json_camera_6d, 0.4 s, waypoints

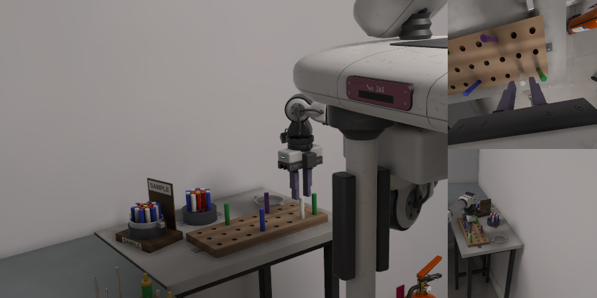R 200 114 1530, 5 97 23, 83 -17 53, 28. Camera 576, -6 -97 -24
{"arm": {"position": [0.200, 0.114, 1.530], "rotation": [-0.555, -0.165, 0.816, 0.830, -0.172, 0.530], "gripper": 0.028}}

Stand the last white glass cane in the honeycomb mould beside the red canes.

{"arm": {"position": [0.200, 0.119, 1.531], "rotation": [-0.554, -0.165, 0.816, 0.830, -0.175, 0.529], "gripper": 0.000}}
